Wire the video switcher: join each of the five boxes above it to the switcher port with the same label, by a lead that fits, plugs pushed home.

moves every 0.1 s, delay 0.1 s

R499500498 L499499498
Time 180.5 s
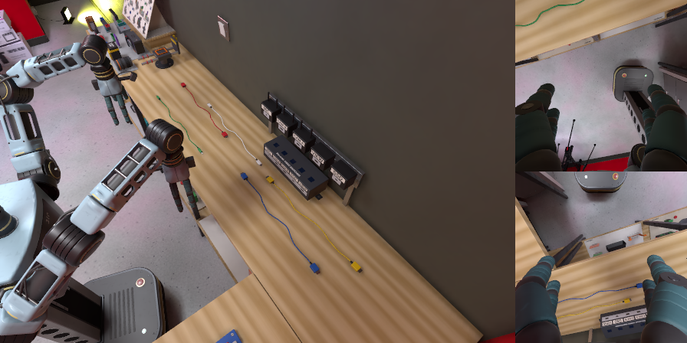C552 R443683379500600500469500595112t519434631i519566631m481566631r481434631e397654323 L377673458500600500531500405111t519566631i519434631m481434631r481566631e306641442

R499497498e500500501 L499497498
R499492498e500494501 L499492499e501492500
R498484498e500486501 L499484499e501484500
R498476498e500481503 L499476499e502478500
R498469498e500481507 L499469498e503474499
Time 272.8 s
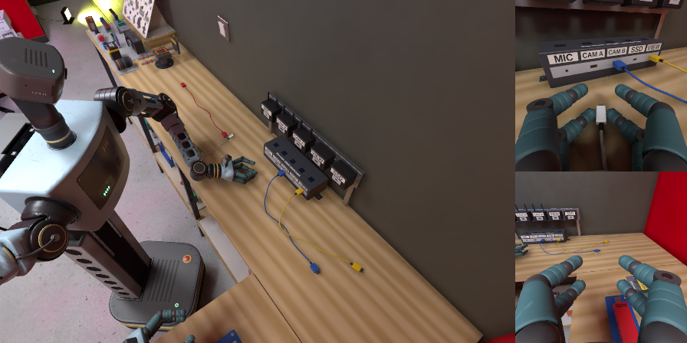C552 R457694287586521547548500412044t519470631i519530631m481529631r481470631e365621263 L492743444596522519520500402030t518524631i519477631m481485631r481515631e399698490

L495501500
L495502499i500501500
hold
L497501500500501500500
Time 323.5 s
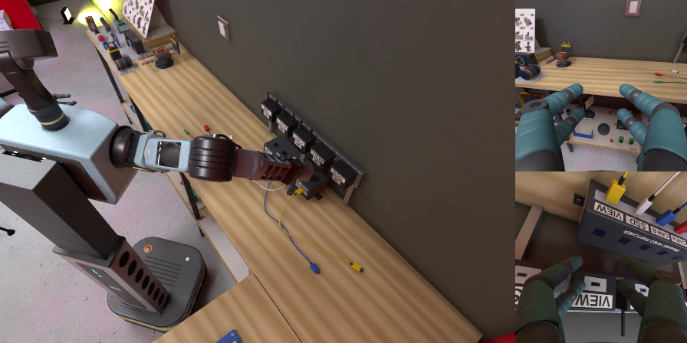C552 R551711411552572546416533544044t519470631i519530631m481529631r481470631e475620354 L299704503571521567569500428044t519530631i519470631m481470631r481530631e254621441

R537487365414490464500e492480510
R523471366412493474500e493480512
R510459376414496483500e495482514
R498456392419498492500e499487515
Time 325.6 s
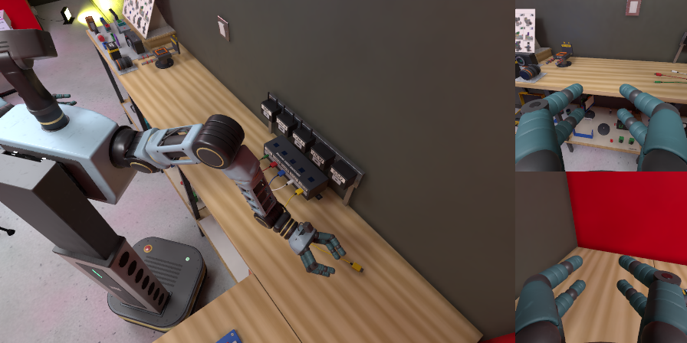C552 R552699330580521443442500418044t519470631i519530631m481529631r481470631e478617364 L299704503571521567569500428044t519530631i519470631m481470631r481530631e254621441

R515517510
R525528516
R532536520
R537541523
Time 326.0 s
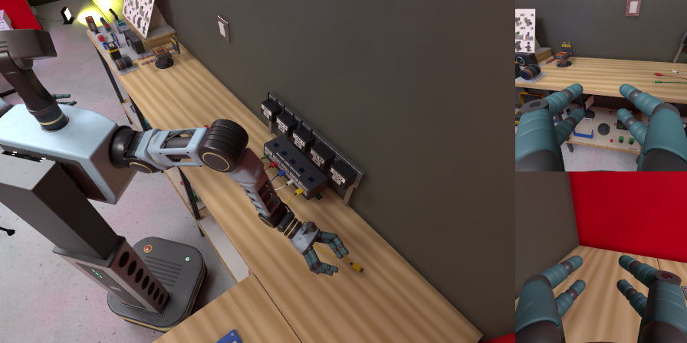C552 R557705334580521443442500419044t519470631i519530631m481529631r481470631e484626365 L299704503571521567569500428044t519530631i519470631m481470631r481530631e254621441

R538544525
R538544525
R537544525
R533541522
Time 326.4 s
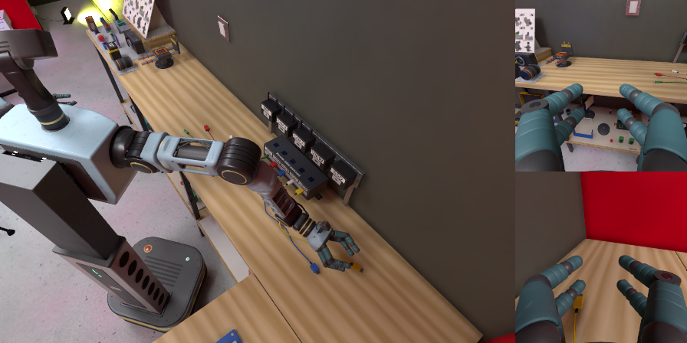C552 R571720342579521443442500419044t519470631i519530631m481529631r481470631e490645369 L299704503571521567569500428044t519530631i519470631m481470631r481530631e254621441

R528537519
R522531515
R516525512
R510515507
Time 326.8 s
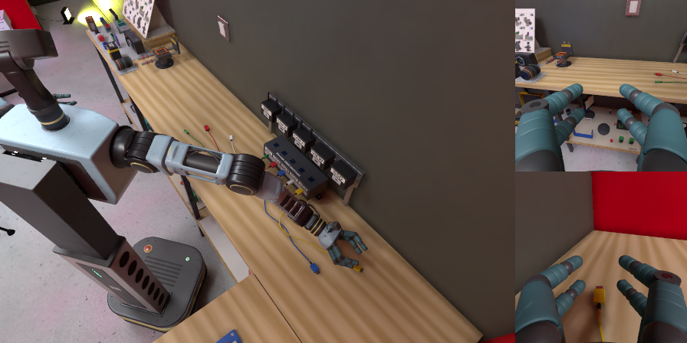C552 R580733349579521443442500419044t519470631i519530631m481529631r481470631e491662374 L299704503571521567569500428044t519530631i519470631m481470631r481530631e254621441

R504507503
hold
hold
hold
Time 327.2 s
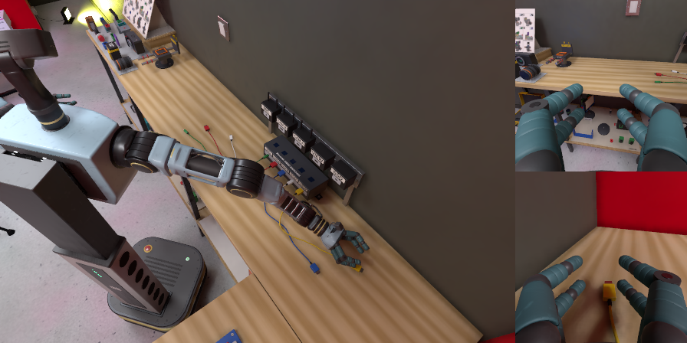C552 R582736350580521443442500419044t519470631i519530631m481529631r481470631e491665375 L299704503571521567569500428044t519530631i519470631m481470631r481530631e254621441

R498508492t500504499i500494499m500494499r500507499
R496517486500500499500t500519494i500472491m500472490r500529490
R496522487t500506499i500492499m500492499r500508499
R497520492t500520493i500472488m500472488r500528487
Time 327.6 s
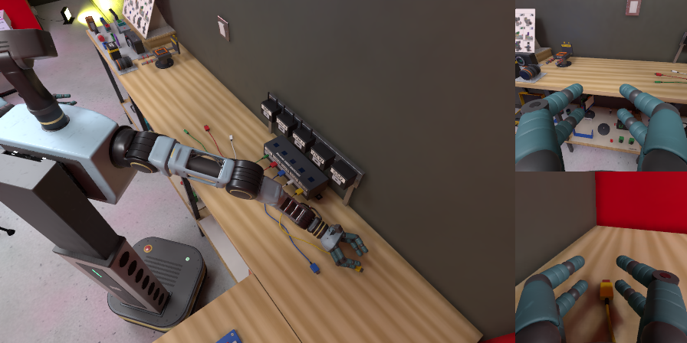C552 R582739347580520443442500418019t519480628i519516628m481516628r481485628e490670375 L299704503571521567569500428044t519530631i519470631m481470631r481530631e254621441

R498512497t500493503i500511504m500512504r500488504
R498508499t500492503i500513504m500514504r500486504
Ri500518506m500519505r500483505
Rm500510502r500486503
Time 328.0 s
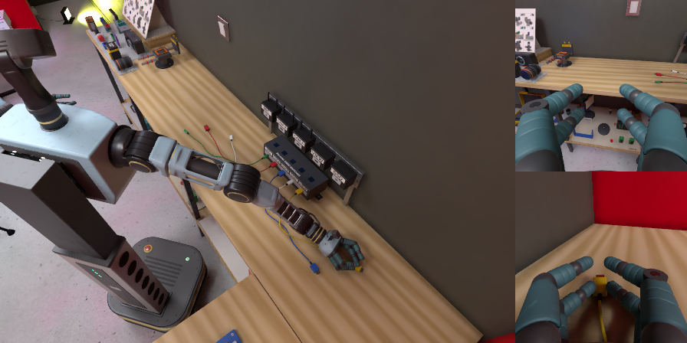C552 R581742346580520443442501419025t519477630i519519630m481521630r481478630e489674376 L298704503571521567569500428044t519530631i519470631m481470631r481530631e254621441

Rm500502501r500496501
Rr500501500
Rm500498500r500503499
R499499498500496500500r500503499
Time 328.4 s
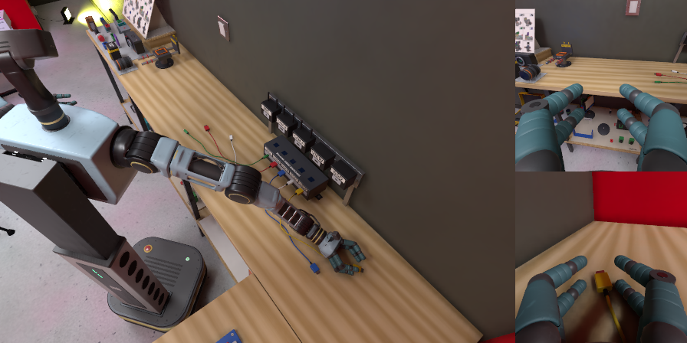C552 R581744346580520443442500419033t519475631i519524631m481526631r481472632e489674376 L299704503571521567569500428044t519530631i519470631m481470631r481530631e254621441

R499498496500491500500r500503499
R498498494500486501500
R498499493500483501500r500501500
R497500495500486501500
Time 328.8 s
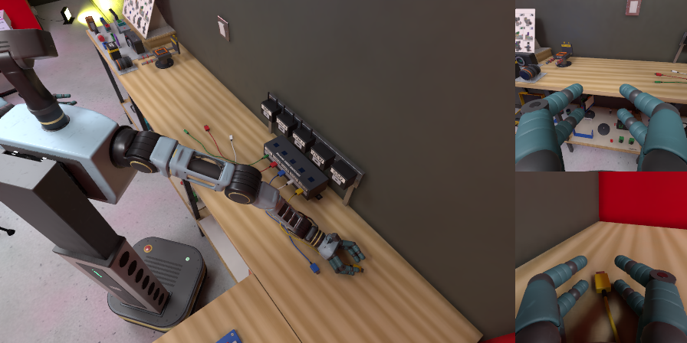C552 R581744345586520453452500413033t519475631i519525631m481525631r481475631e489670374 L299704503571521567569500428044t519530631i519470631m481470631r481530631e254621441

hold
hold
hold
hold
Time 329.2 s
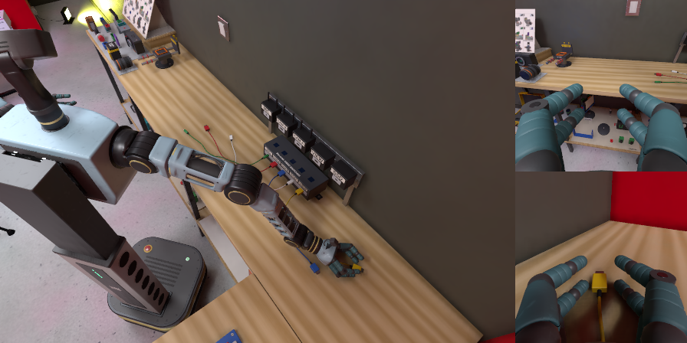C552 R581744345590521461460500408033t519475631i519525631m481525631r481475631e489669373 L299704503571521567569500428044t519530631i519470631m481470631r481530631e254621441

hold
R500500499501499500500t500507500i500493500m500492500r500507500
R501500499t500504499i500493499m500493498r500506499
Rt500518493i500472488m500472488r500528489
R500500499500500499500t500532482i500455469m500455469r500545469
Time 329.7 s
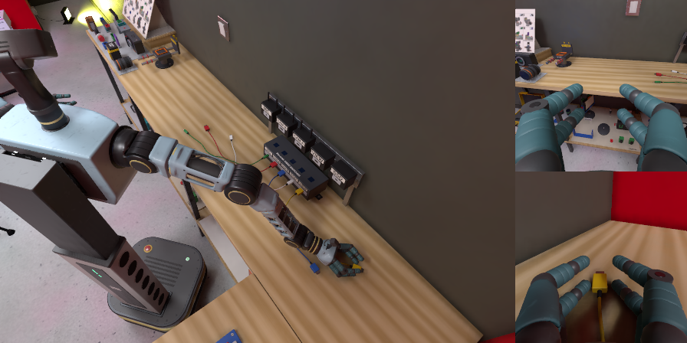C552 R581744345590521462461500408025t519479631i519520631m481521631r481479631e489669373 L299704503571521567569500428044t519530631i519470631m481470631r481530631e254621441

Rt500537474i500453454m500451453r500549453
Rt500524483i500468470m500453458r500547457
Rt500519488i500475479m500458467r500543466
Rt500514492i500482486m500463475r500538474
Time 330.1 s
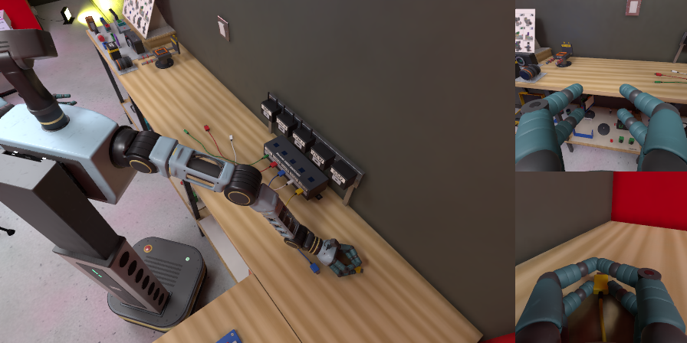C552 R581744344590521462461500408000t519492625i519501622m481515629r481484629e489669373 L299704503571521567569500428044t519530631i519470631m481470631r481530631e254621441

Rt500508496i500489493m500470483r500531482
Rt500502499i500496498m500477489r500524489
Rt500496502i500505502m500486495r500515495
Rt500490504i500513505m500495499r500505499
Rt500488504i500518506m500500501r500500501
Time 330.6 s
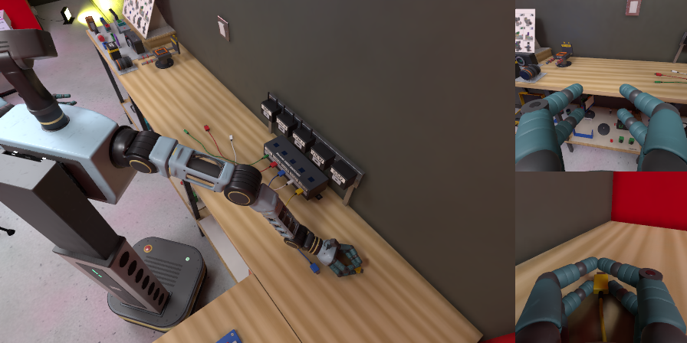C552 R581744344590521462461500408002t519487627i519506625m481516630r481483630e489669373 L299704503571521567569500428044t519530631i519470631m481470631r481530631e254621441

Rt500500499i500501501m500486495r500514495
Rt500521489i500472482m500464477r500537477
Rt500535476i500456458m500451454r500549454
Rt500528480i500464464m500452452r500549452
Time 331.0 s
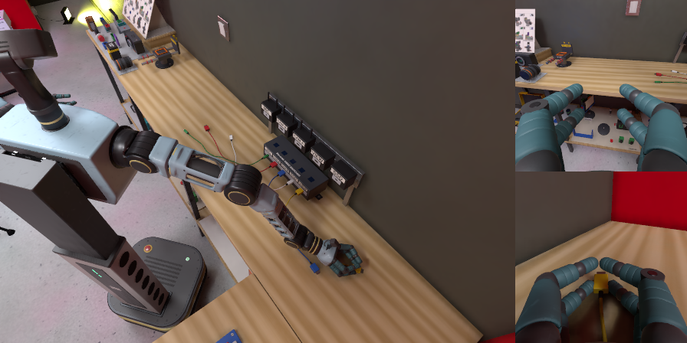C552 R581744344590521462461500408000t519492624i519501622m481515630r481485630e489669373 L299704503571521567569500428044t519530631i519470631m481470631r481530631e254621441

Rt500504499i500488495m500453456r500547456
Rt500478507i500525509
hold
Rt500483504i500525507
Ri500515503
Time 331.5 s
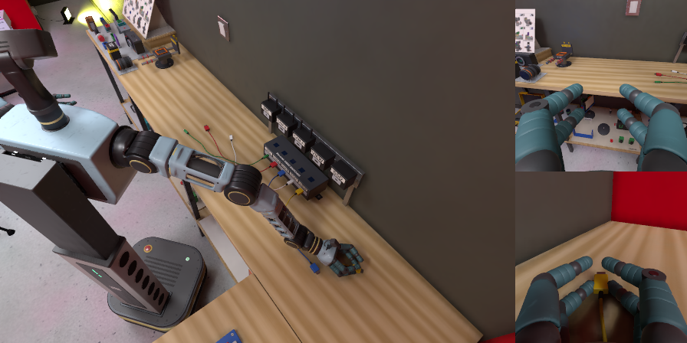C552 R581744344590521462461500408021t519477630i519514628m481514629r481485630e489669373 L299704503571521567569500428044t519530631i519470631m481470631r481530631e254621441

Rt500499500i500507501
Ri500503501
hold
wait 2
R499490500
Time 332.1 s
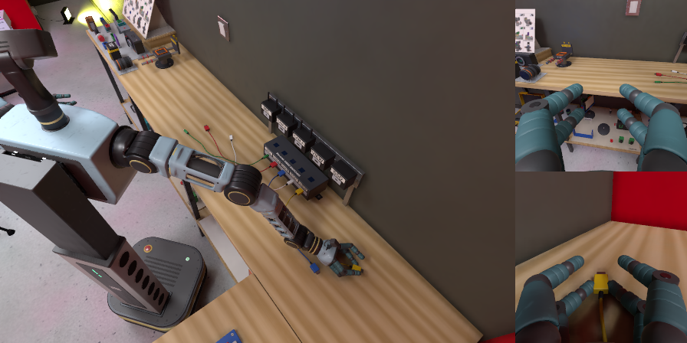C552 R581744344590521462461500408041t519471631i519529631m481514629r481485630e489669373 L299704503571521567569500428044t519530631i519470631m481470631r481530631e254621441

R497481501500498500500
R491472508500494500500
R481470517500489500500
R470473528500484500500
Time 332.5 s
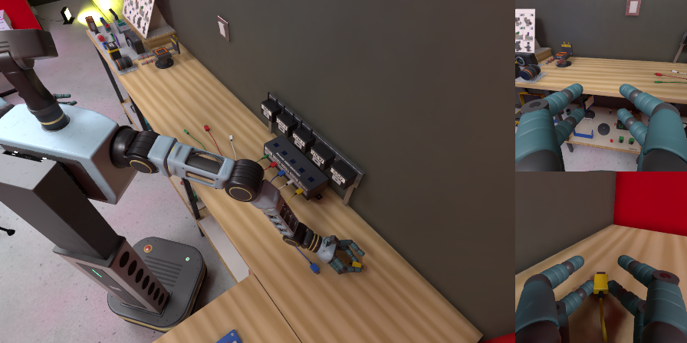C552 R580738346591521465465500406041t519471631i519529631m481514629r481485630e490663372 L299704503571521568569500428044t519530631i519470631m481470631r481530631e254621441

R462478537500481500500
R458483542500479500500
R456487544500478500500e496472494
R456489544500478500500
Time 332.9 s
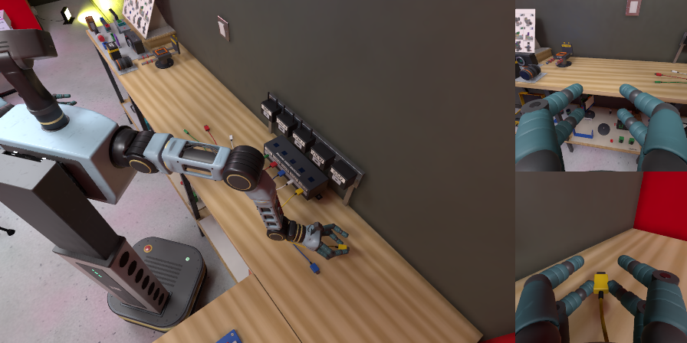C552 R567731359597521486486500401041t519471631i519529631m481514629r481485630e491647370 L299704503571521568569500428044t519530631i519470631m481470631r481530631e254621441

R455489544501478500500
R455489544501478500500
R455489545501478500500
R456489545500478499500
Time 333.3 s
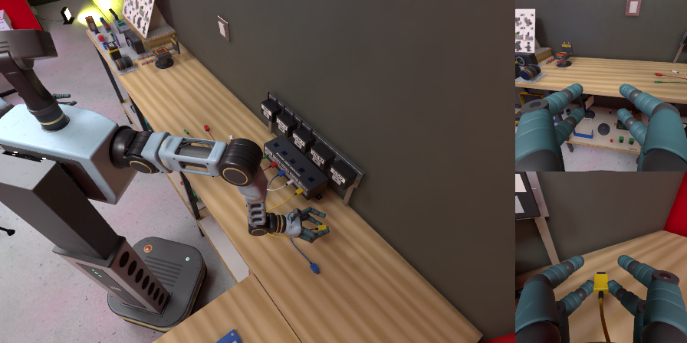C552 R549726377597522514514500401041t519471631i519529631m481514629r481485630e489638369 L299704503571521568569500428044t519530631i519470631m481470631r481530631e254621441

R456489545500478499500
R456490544500478499500
R457490544501478500500
R460491541501479500500
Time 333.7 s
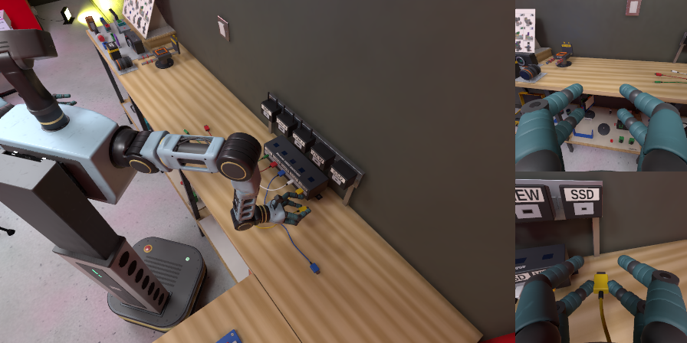C552 R534723392590522537538500408041t519471631i519529631m481514629r481485630e488635369 L299704503571521568569500428044t519530631i519470631m481470631r481530631e254621441

R464491538501481500500
R469492532500484500500
R475494526500486500500
R484496516
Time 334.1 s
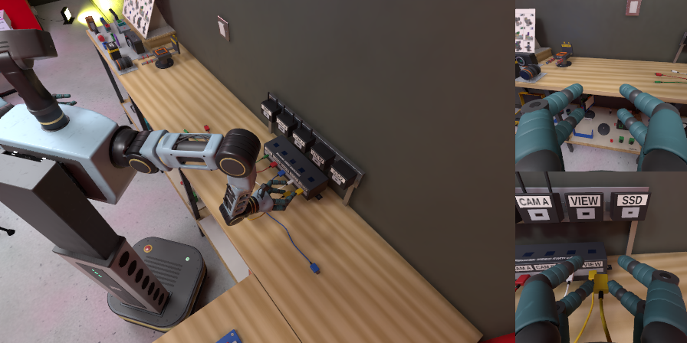C552 R522720404581522554555500417041t519471631i519529631m481514629r481485630e488633370 L299704503571521568569500428044t519530631i519470631m481470631r481530631e254621441

R492498507
hold
R499500500500499499500
hold
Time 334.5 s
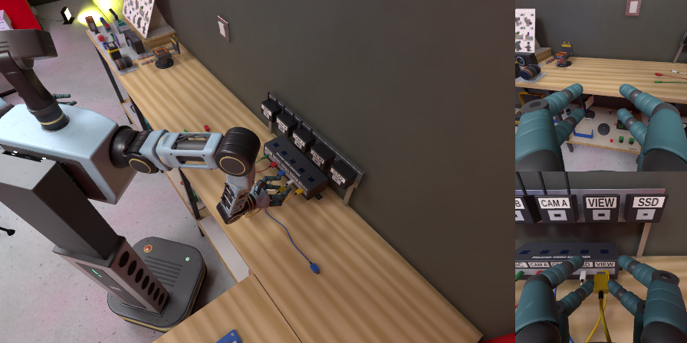C552 R520720406579522557559500419041t519471631i519529631m481514629r481485630e488632370 L299704503571521567569500428044t519530631i519470631m481470631r481530631e254621441

hold
hold
R500497499 L500498499
R500491499e499491498 L500492499e500492500
R500483499e499483498 L500483499e500483500
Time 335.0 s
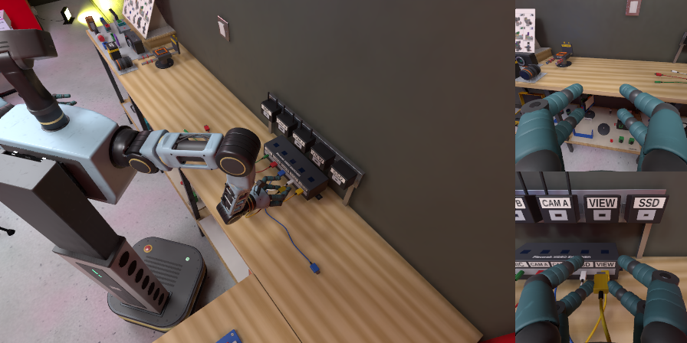C552 R520719407579521558559500419041t519471631i519529631m481514629r481485630e488632370 L299704503571521567569500428044t519530631i519470631m481470631r481530631e254620441

R500475499e499475498 L499474499e501475500
R499470499e498470500 L499469499e502470499
R499469499e498469500 L499469499e502470499
R499471500e499471500 L500472499e501472499
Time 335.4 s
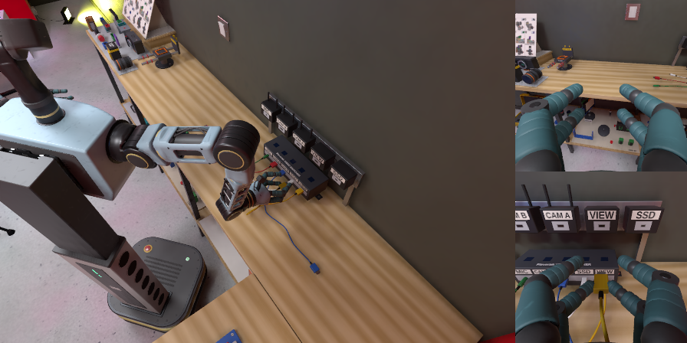C552 R520711406579521558559500419041t519471631i519529631m481514629r481485630e487622370 L299695503571521567569500428044t519530631i519470631m481470631r481530631e255610440

R500474500e500474500 L500474500e500475500
R500475500e500476500 L500475500e499476500
R500477499e501477500 L500476499e499477501
R500481499e502482500 L500481499e497481502
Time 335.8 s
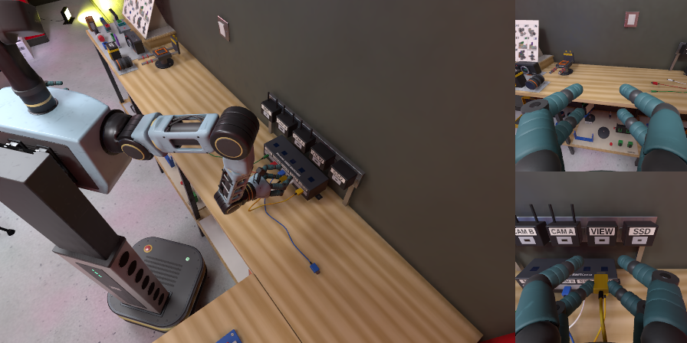C552 R520701407579521558559500419041t519471631i519529631m481514629r481485630e487613370 L299686503571521567569500428044t519530631i519470631m481470631r481530631e255601440

Le497489502
hold
hold
hold
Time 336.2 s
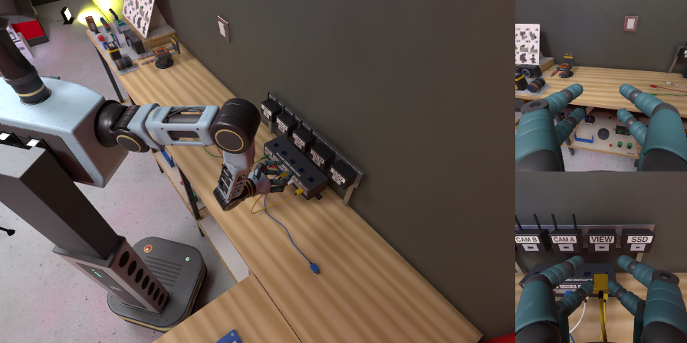C552 R520698407579521558559500419041t519471631i519529631m481514629r481485630e488611370 L299682503571521567569500428044t519530631i519470631m481470631r481530631e254599441

hold
R508501505
R516503511
R526505518
R532507521
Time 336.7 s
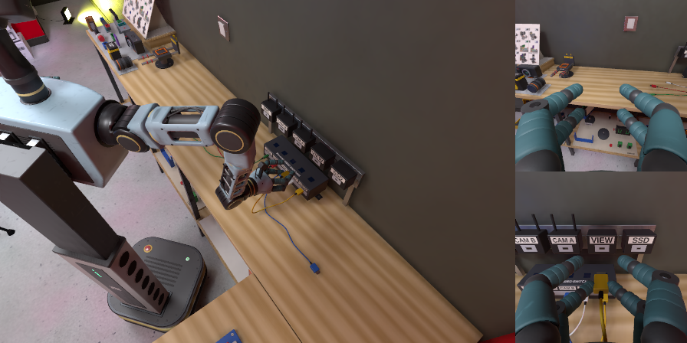C552 R524699409579521558559500419041t519471631i519529631m481514629r481485630e488612370 L299682503571521567569500428044t519530631i519470631m481470631r481530631e254599441

R535508524
R535508524
R532507522501500501500
R528506519
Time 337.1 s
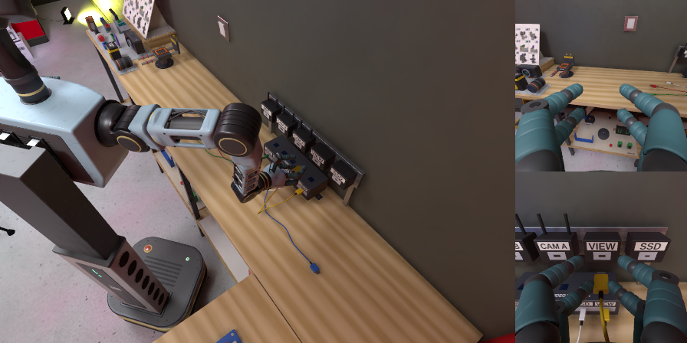C552 R536702418579521558559500419041t519471631i519529631m481514629r481485630e489616370 L299682503571521567569500428044t519530631i519470631m481470631r481530631e254599441

R522505515 L499499499
R517504511
R510502507
hold
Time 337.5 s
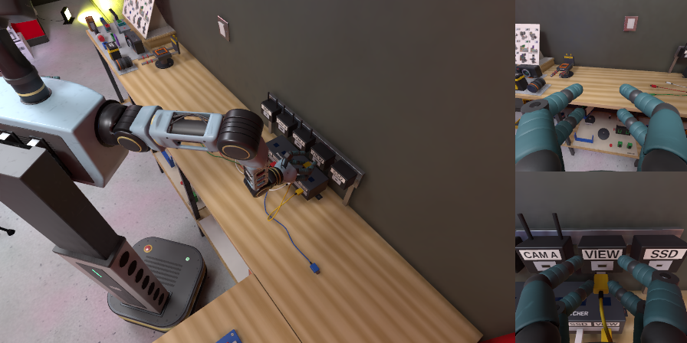C552 R543704423579521558559501419041t519471631i519529631m481514629r481485630e490619371 L299682503571521567569500428044t519530631i519470631m481470631r481530631e254599441

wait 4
R499500498
R499499498
hold
R499499499
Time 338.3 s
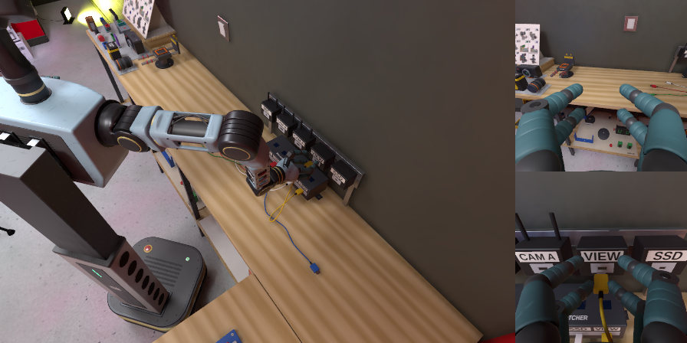C552 R544704423579521558559501419041t519471631i519529631m481514629r481485630e490619371 L299682503571521567569500428044t519530631i519470631m481470631r481530631e254599441

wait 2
R500500499500500499500
R502501500
R504501501500499498500
R505501502
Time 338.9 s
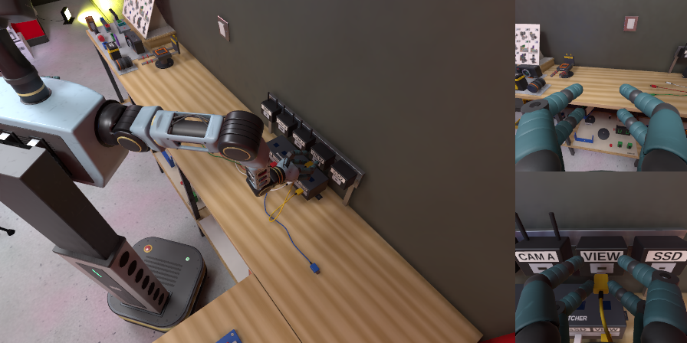C552 R544704424579520558559500419041t519471631i519529631m481514629r481485630e490620371 L299682503571521567569500428044t519530631i519470631m481470631r481530631e254599441

R506500502
R505500502
R505499502
R504499503
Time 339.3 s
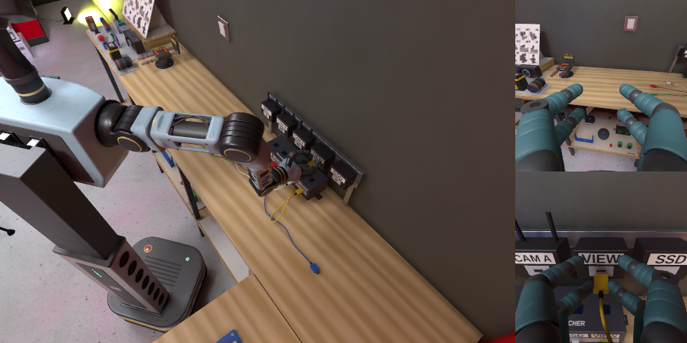C552 R546704425579519558560500420041t519471631i519529631m481514629r481485630e490621371 L299682503571521567569500428044t519530631i519470631m481470631r481530631e254599441

R504500503
R505500504
R507500504
R508500505
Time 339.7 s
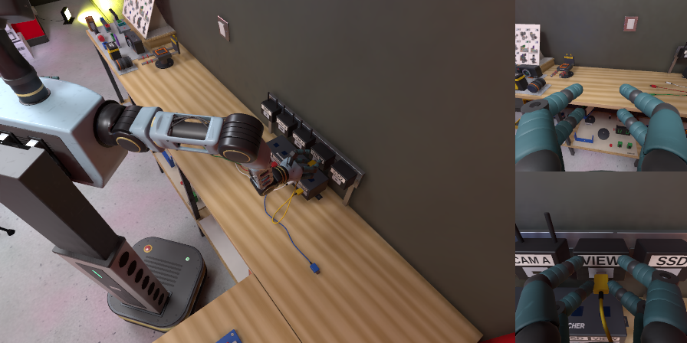C552 R547704425579520558560500420041t519471631i519529631m481515629r481485630e490622371 L299682503571521567569500428044t519530631i519470631m481470631r481530631e254599441

R509501506
R510501506
R511501507
R512501508
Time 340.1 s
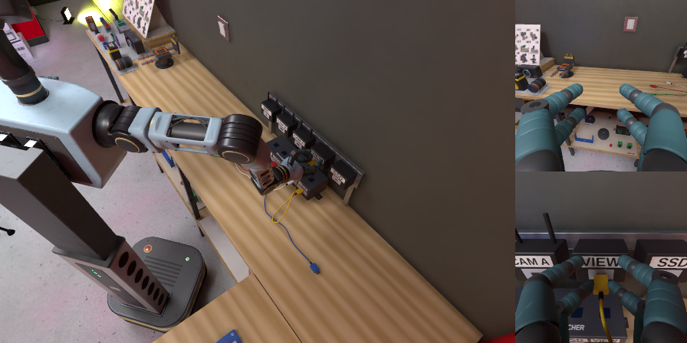C552 R548704426579520558560500420041t519471631i519529631m481514629r481485629e490622371 L298682502571520567569500428044t519530631i519470631m481470631r481530631e254599441

R512502508
hold
hold
hold
hold
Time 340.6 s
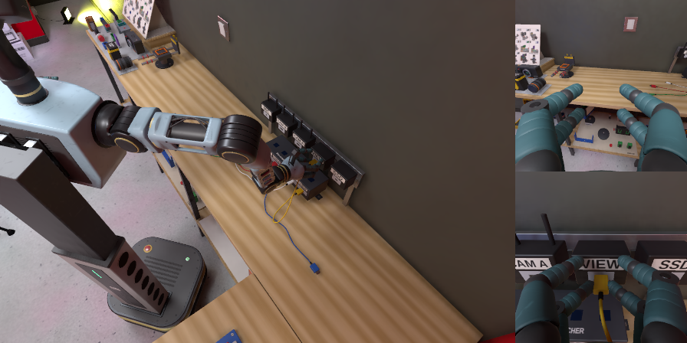C552 R548704426579520558560500420041t519471631i519528631m481514629r481485629e491622371 L298682502571520568569500428044t519530631i519470631m481470631r481530631e254599441

R506501504m500456462r500544462
R504501502m500476487r500524487
R501501500m500501500r500499500
R497499498t500497500i500503500m500503500r500498500
R490494493t500496500i500504500m500504500r500497500
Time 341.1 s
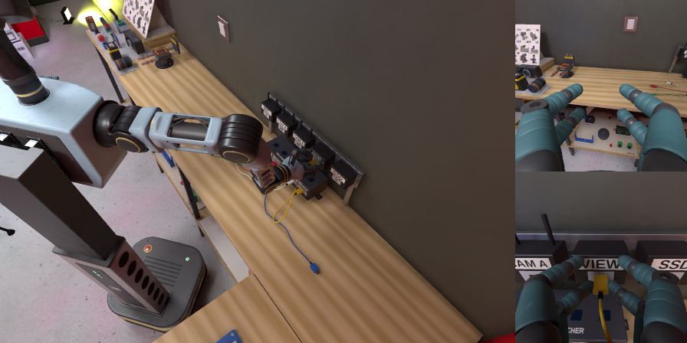C552 R548704426579520558560500420041t519471631i519529631m481516629r481483630e490622371 L299682503571521568569500428044t519530631i519470631m481470631r481530631e254599441

R482486487t500499500i500501500m500502500
R474477480501504499500t500501500
R470473474501509499500m500508501r500491501
R470477467500516499500m500510501r500491501
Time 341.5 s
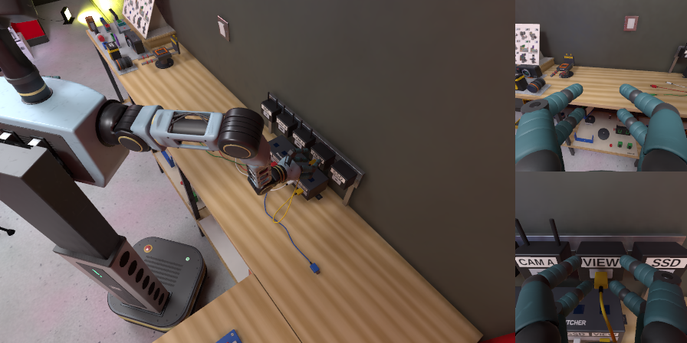C552 R543699422580519557558500418044t519470631i519530631m481519629r481481630e489614370 L299682503571521568569500428044t519530631i519470631m481470631r481530631e254599441

R473484462500520500500m500509501r500491501
R477492458500522500500m500506501
R480496455500523500500
R484500453500524500500
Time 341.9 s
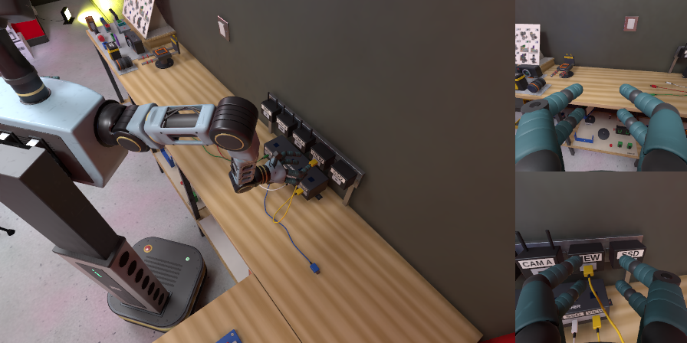C552 R534694408591519537538500408044t519470631i519530631m481529631r481471631e487609369 L299682503571521568569500428044t519530631i519470631m481470631r481530631e254599441

R488503452500524500500
R493506452499524500500
R498509452499524500500
R504512452499524500500
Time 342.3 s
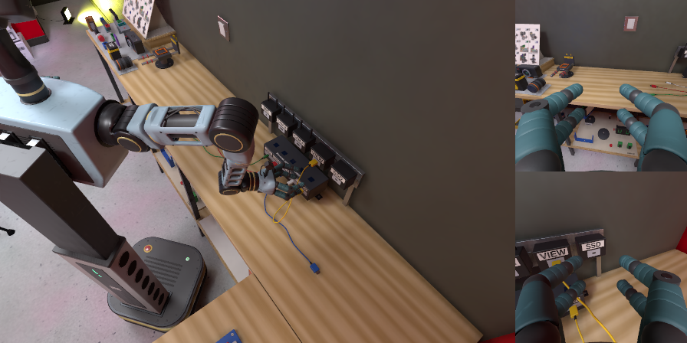C552 R531695392597520511512500401044t519470631i519530631m481529631r481471631e487611369 L299682503571521567569500428044t519530631i519470631m481470631r481530631e254599441

R509514453500524500500
R513516454500524500500
R515517455500524500500
R517517456500524500500
